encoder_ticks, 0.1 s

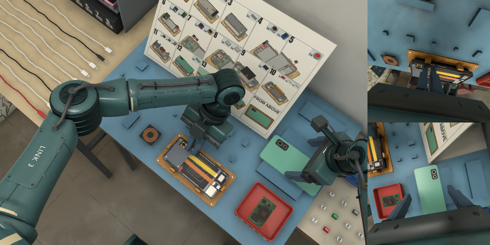R joints 74 17 -75 57 -92 78 -54, 592 -58 75, 1 34 -94, 100 0 1, 90. L joints 73 25 -85 67 96 -105 42, 458 164 42, -49 1 -87, -2 -100 0, 8. Torso joints 377. Base. Camera 260 39 861, 27 21 -94, 63 -78 1
2895,2237,1194,2693,998,2933,1438,90,2878,2337,1084,2810,3140,857,2526,8,377,0,0,2048

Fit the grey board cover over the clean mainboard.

2895,2237,1194,2693,998,2933,1438,90,2878,2337,1084,2810,3140,857,2526,23,377,0,0,2048
